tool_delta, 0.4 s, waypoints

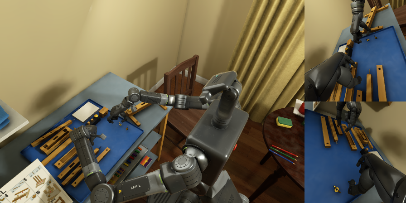R -142 1083 851, 0 99 -14, -97 -4 -23, 31, tips 16 15 109, 16 78 110, 6 44 74, -10 40 66, -21 39 59. L -252 1031 682, 0 100 1, -5 1 -100, 20, tips 15 -23 124, 15 -72 125, 7 -44 74, -10 -40 66, -21 -39 59. Base. Camera 1137, 5 72 70, 100 -7 0

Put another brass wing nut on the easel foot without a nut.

R483482511505486474482t501513497i501489498m500500500r500500499l500500499 L500500500500500500501t500500500i500500500m500500500r500500500l500500499 B500500500
